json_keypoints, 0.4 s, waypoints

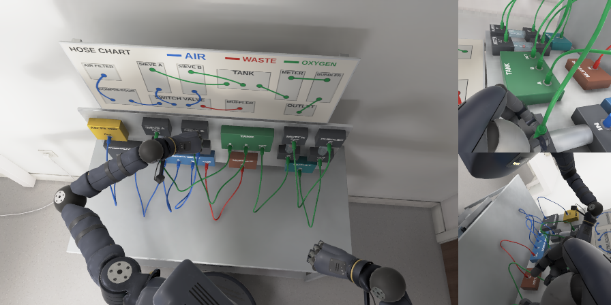R 316 -272 455, 41 7 -91, -18 98 0, 19, tips 15 23 124, 15 71 126, 6 44 74, -10 40 66, -21 39 59. L 582 228 357, 66 18 -73, -27 96 0, 1, tips 19 -36 124, 16 -58 125, 7 -45 63, -10 -43 56, -22 -42 51. Base. Camera 106 -77 1442, 39 14 -91, 33 -94 -1
{"right": {"points": [266.4, -281.0, 564.3, 319.4, -291.7, 455.4, 312.4, -252.9, 455.4], "thumb": [14.5, 22.8, 124.0], "index": [15.0, 70.6, 125.7], "middle": [6.5, 43.8, 74.2], "ring": [-9.7, 40.3, 65.9], "little": [-21.5, 39.1, 59.3]}, "left": {"points": [502.0, 206.0, 444.4, 578.8, 238.1, 357.3, 584.3, 218.1, 357.3], "thumb": [19.2, -35.8, 123.6], "index": [15.9, -57.8, 124.9], "middle": [6.8, -45.2, 62.9], "ring": [-10.4, -43.5, 56.2], "little": [-22.1, -42.0, 50.8]}, "base": [0.0, 0.0, 0.000]}

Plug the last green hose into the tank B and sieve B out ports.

{"right": {"points": [266.4, -280.7, 564.4, 319.4, -291.2, 455.5, 312.5, -252.9, 455.4], "thumb": [14.6, 22.8, 124.0], "index": [14.8, 70.7, 124.9], "middle": [6.4, 43.9, 74.4], "ring": [-9.8, 40.3, 65.9], "little": [-21.0, 39.2, 58.9]}, "left": {"points": [501.9, 206.1, 444.4, 578.2, 239.6, 357.2, 584.5, 216.6, 357.2], "thumb": [19.1, -33.2, 123.8], "index": [15.7, -60.0, 125.4], "ring": [-10.6, -43.7, 56.1], "little": [-21.7, -42.0, 50.7]}, "base": [-0.2, 0.0, 0.000]}
